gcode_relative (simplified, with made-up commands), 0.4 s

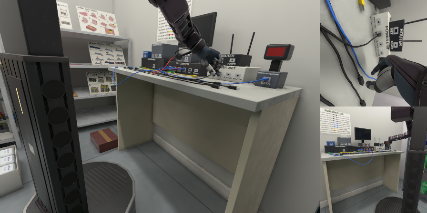R 347 -470 893, -18 -61 -77, 96 -28 0, 10, tips 13 23 104, 13 55 105, 5 37 62, -8 33 56, -18 32 50. Base. Camera -288 -626 939, 79 52 -31, 57 -82 6

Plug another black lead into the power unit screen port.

G91 G1 X-3.9 Y-1.4 Z-3.3 A-0.3 B-0.2 C-2.5 S10.0
